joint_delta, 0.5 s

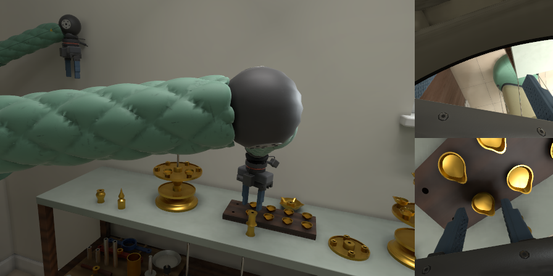R joints 106 44 -122 91 -79 69 36, 854 -314 65, 0 0 -100, 9 -100 0, 45. L joints 126 81 -95 115 -71 114 -142, 561 521 431, 0 0 -100, 0 -100 0, 110. Torso joints 608. Base. Camera 150 -852 500, 65 72 -24, 75 -66 6

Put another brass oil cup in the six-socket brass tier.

R494499499499496494499500 L500499500499500500500500 B500500500
